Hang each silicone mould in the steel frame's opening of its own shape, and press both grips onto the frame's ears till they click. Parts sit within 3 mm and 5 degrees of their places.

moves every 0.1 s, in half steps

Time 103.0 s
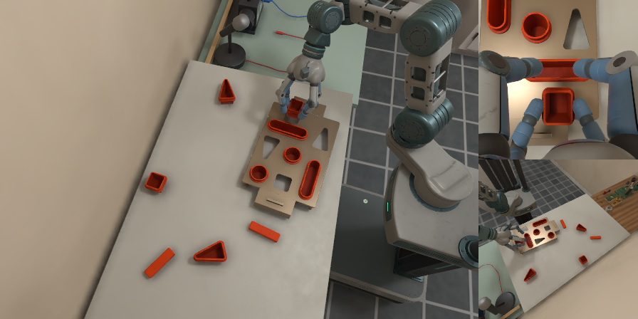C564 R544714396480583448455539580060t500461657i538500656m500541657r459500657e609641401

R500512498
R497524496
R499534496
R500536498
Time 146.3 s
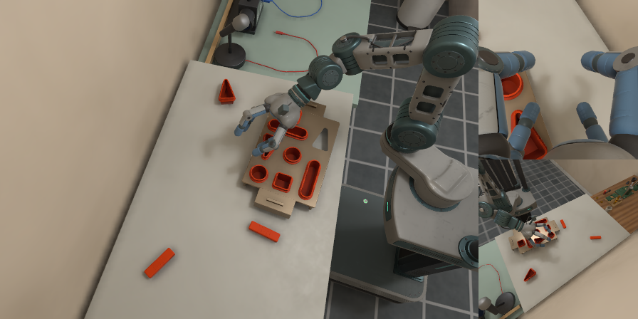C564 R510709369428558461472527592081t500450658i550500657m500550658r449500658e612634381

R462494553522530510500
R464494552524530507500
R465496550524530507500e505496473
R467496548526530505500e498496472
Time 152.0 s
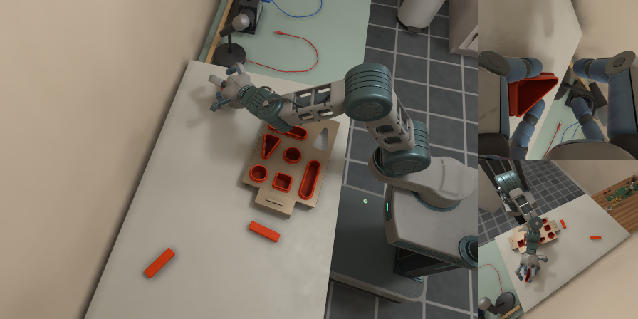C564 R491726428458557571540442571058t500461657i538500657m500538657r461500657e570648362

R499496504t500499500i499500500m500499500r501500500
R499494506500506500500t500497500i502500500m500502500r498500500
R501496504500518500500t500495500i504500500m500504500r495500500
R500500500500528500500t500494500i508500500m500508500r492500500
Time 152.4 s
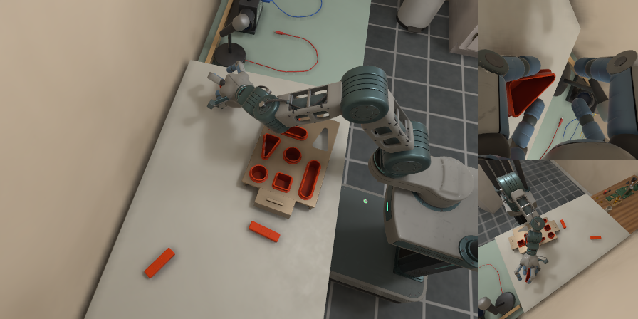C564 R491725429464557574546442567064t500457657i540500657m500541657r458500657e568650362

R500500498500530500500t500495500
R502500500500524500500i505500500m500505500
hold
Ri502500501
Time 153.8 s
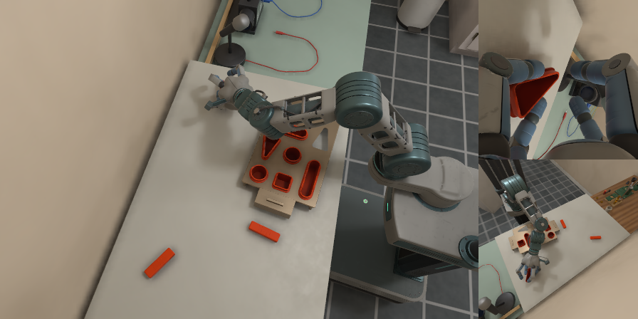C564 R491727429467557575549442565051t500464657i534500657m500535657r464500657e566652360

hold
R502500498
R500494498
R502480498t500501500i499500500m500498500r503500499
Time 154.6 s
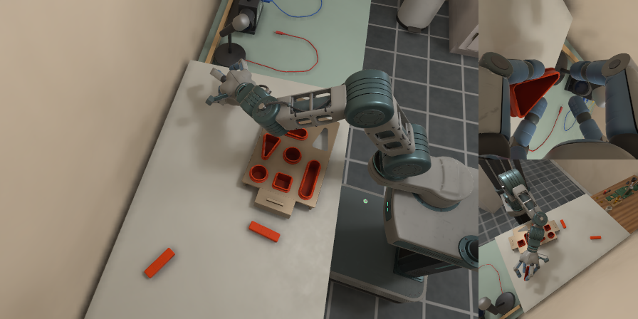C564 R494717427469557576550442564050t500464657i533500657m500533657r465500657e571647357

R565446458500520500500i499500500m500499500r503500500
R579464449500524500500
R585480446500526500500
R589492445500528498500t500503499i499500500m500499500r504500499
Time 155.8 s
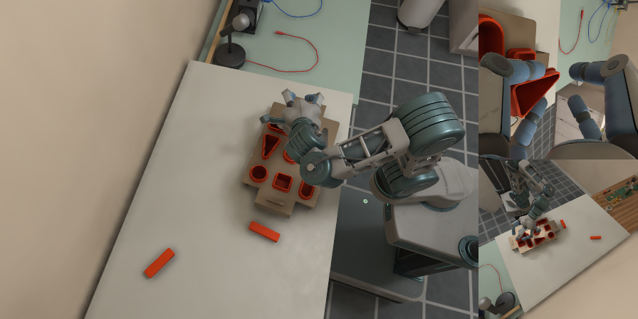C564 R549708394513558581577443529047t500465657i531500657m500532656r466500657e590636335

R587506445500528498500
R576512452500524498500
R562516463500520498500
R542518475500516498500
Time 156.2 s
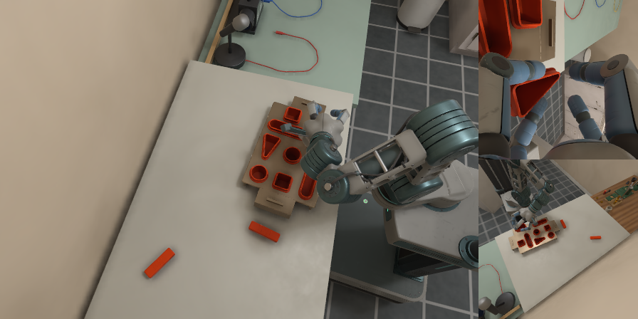C564 R565710384526557578580442516047t500465657i531500657m500532656r466500657e595635330

R525520485500510500500
R511514494
hold
hold
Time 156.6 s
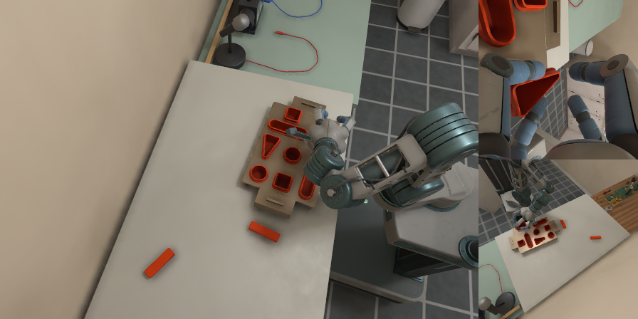C564 R569713382529557577581442513047t500465657i531500657m500532656r466500657e595635329

R500500500
hold
R500506500500502500500
R500518502500504500500
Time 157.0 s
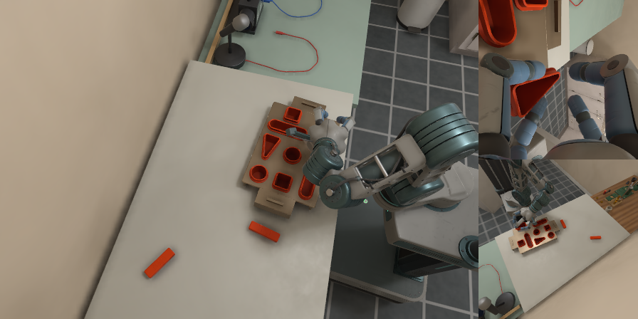C564 R569714382530557576581442512047t500465657i531500657m500532656r466500657e594635329

R500530502500506500500
R502536502
R502534500
R500526500
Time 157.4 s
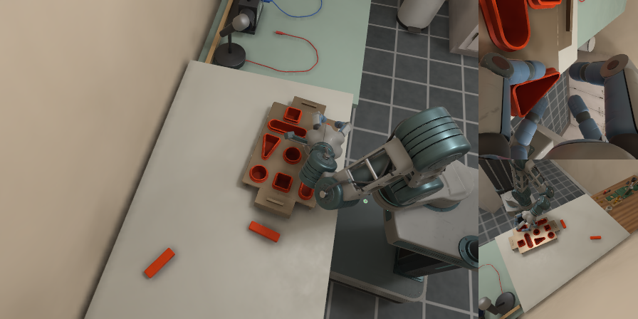C564 R569720382532557576581442510047t500466657i531500657m500532656r466500657e590637328

R500518500498500500500
R500512500
R500506500
hold
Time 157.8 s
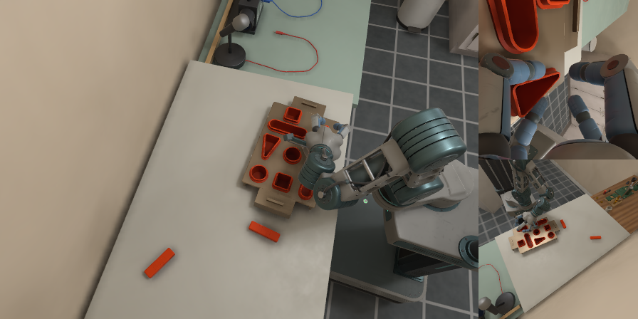C564 R569723382532558575581442510047t500466657i531500657m500532656r466500657e588637328

R500500500
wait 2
R500496502t500501500r502500500
R500490502t500501500r501500500
R500480500t500498500i502500500m500502500r498500500
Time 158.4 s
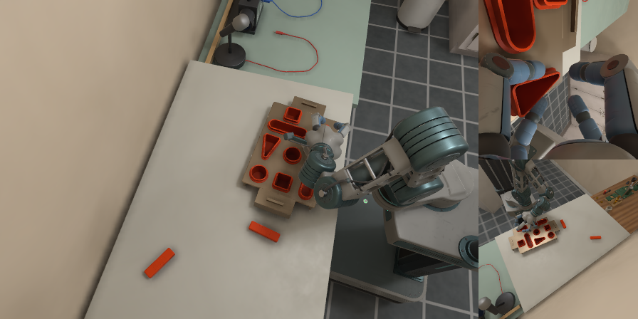C564 R569722382532558575581442510047t500465657i531500657m500532656r465500658e589637328

R495472495500496500500t500496500i505500500m500505500r496500500
R482468483500488500500t500491500i511500501m500510501r491500500
R468466474502478500500m500509501
R453472463502470500500i507500500m500507500
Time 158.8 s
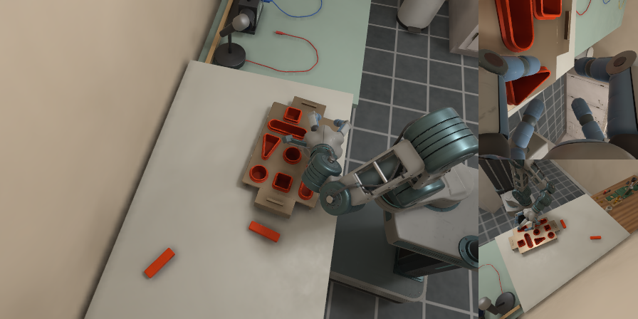C564 R565716379525558578580442517063t500457657i540500657m500540657r458500658e593636327

R446482454502464500500t500499500i504500500m500504500
R443492453500464500500
R441496451500462500500
R441498451500462500500
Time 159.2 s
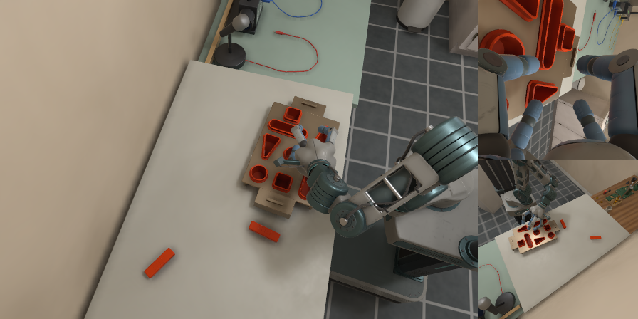C564 R551713368501558582571442540068t500456657i543500657m500543657r456500658e596636322

R443500451500462500500
R443502453500462500500
R441500453500462500500
R441500451500460502500
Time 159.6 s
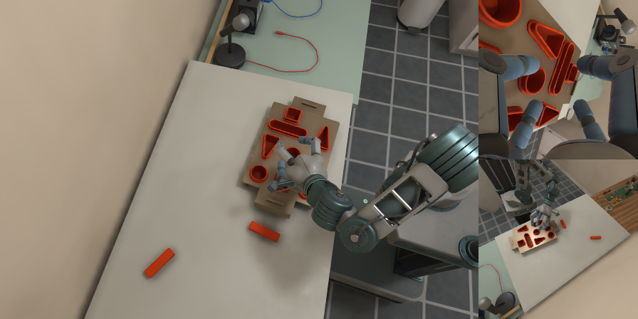C564 R538713357479557579557442558068t500456657i543500657m500543657r456500658e598636318

R441500451500460502500
R443500453500462500500
R443500451500462500500
R443500451498462500500
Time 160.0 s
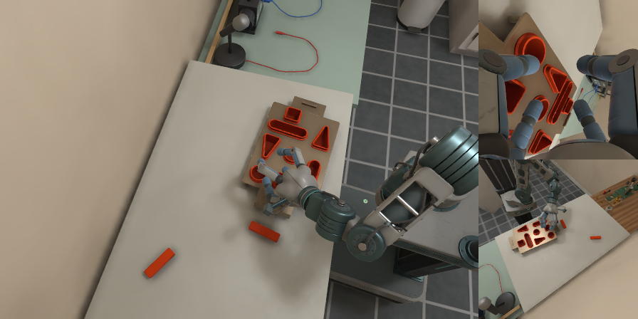C564 R525714346457557570539441571068t500456657i543500657m500543657r456500658e599636317

R443500451498460500500
R443498453500460500500
R443500453500462502500
R441500453498462502500
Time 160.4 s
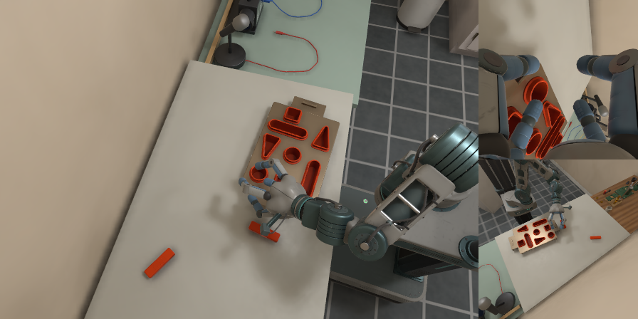C564 R513714335440557556518442579068t500456657i543500657m500543657r456500658e599635318

R441500453498460500500
R443498453500460500500
R443498451500462500500
R443500451498462500500
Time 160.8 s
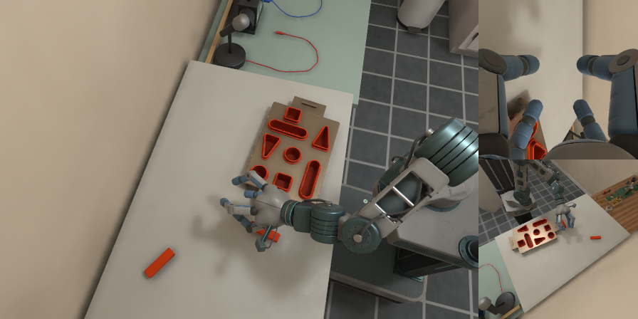C564 R500713323427557537495441581068t500456657i543500657m500543657r456500658e597636321

R441500453498460500500
R444500455498460500500
R443500453498460500500
R443500453498462500500
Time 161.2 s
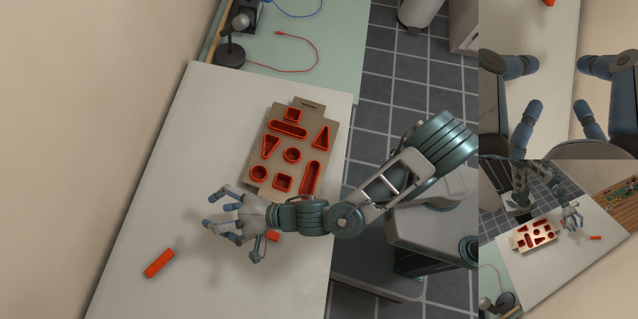C564 R488713312419557515473442577068t500456657i543500657m500543657r456500658e593636325

R441500453500462500500
R441500453500460500500
R443500453498460500500
R444500455498460500500
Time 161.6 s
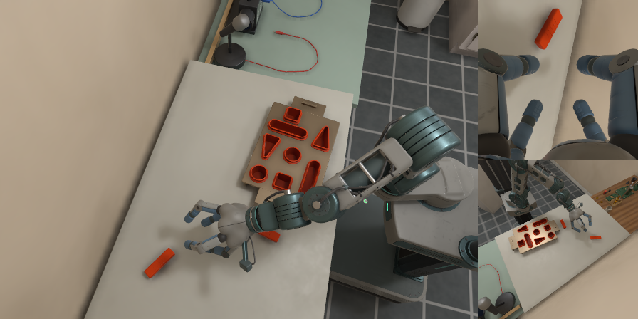C564 R476713301419557492453442566068t500456657i543500657m500543657r456500658e586639329

R443500453498460500500
R443504453498460500500
R444506455498462500500
R450510464498466500500
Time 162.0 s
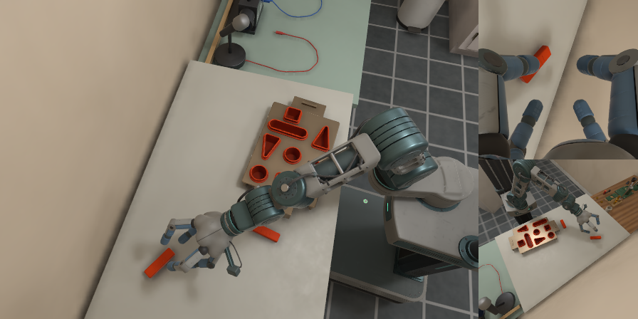C564 R464714289424557470437442551068t500456657i543500657m500543657r456500658e576644332

R459514470498472500500
R473520479498480500500
R483522487500488500500
R491516496500494500500
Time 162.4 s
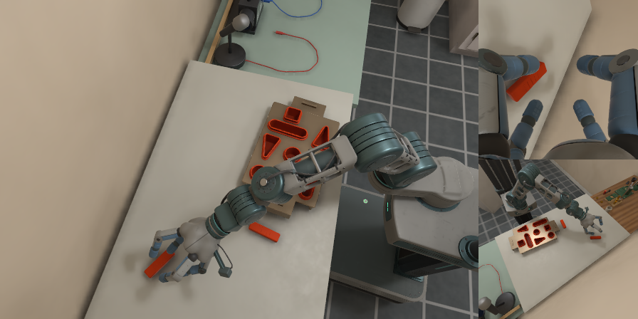C564 R459718285428557461431442542068t500456657i543500657m500543657r456500658e568651333

hold
hold
hold
hold
R486504503t500504500i495500500m500496500r505500500
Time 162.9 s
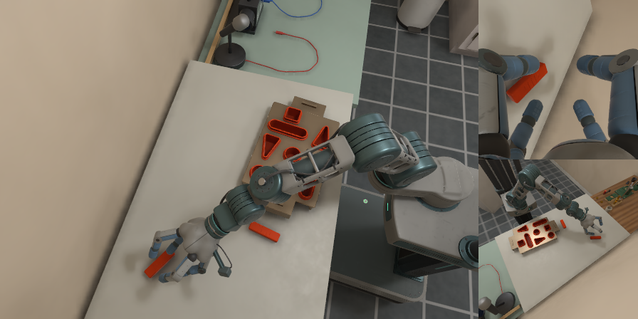C564 R459719285428557460430442542068t500456657i543500657m500543657r456500658e567651334

R473510506
R467514507t500504500m500496500r505500500
R468514505i496500500m500496500r505500499
R468520505t500499500i500500501m500501500r501500500
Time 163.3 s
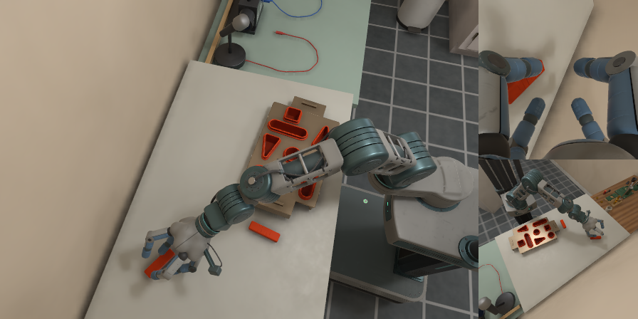C564 R453721286428557460430442542059t500461657i538500657m500539657r461500657e562656333

R468528505t500502499i496500499m500497499r504500499
R476536503t500501500i501500500m500500501r499500500
R486540503
R495534503m500501501
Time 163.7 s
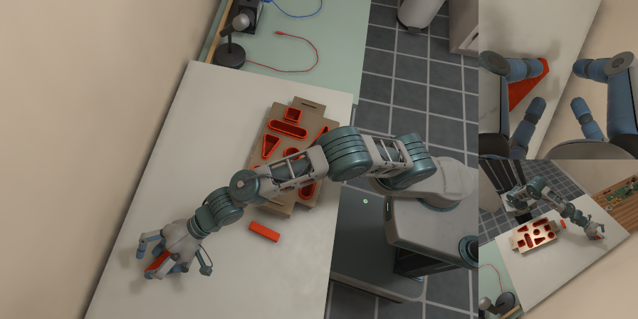C564 R448727286428557460430442542057t500462657i537500657m500538657r463500657e557663333

R496524501
R500516500
R500510500
hold
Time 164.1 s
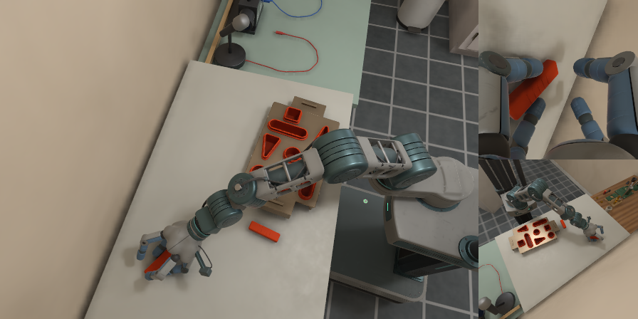C564 R447732287428557460430442542058t500462657i538500657m500538658r462500657e556665332

hold
hold
R502502500t500510500i490500500m500494499r510500500
R502506502500498498500
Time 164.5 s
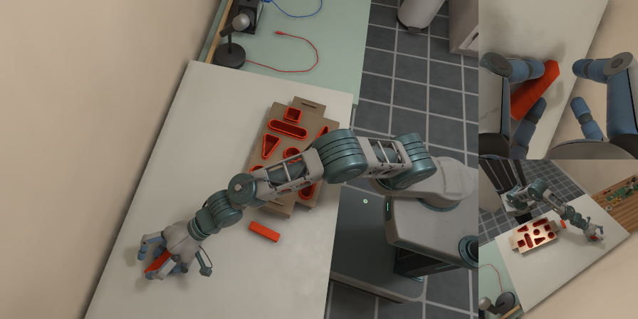C564 R447733287428557460430442542050t500467657i534500658m500536657r466500657e556665332

Rt500504500i495500500m500494500r504500500
R500504502i496500500m500496500
Ri498500500m500496500
R502502502t500503499i497500499m500498499r504500499
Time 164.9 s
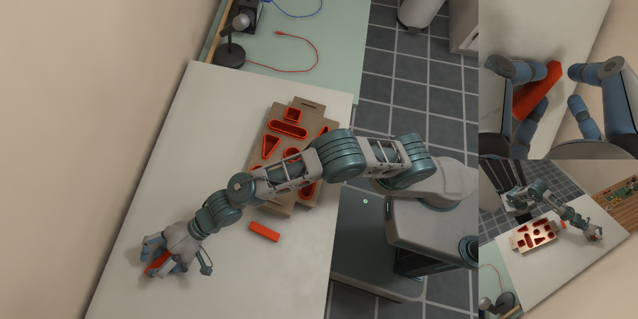C564 R447734287429558460430443542043t500468657i529500657m500530657r468500657e555665333

R502496502t500505499i495500498m500496498r507500498
R502488500r507500498
R500476500m500497499
R502464502500502500500i498500499r506500498
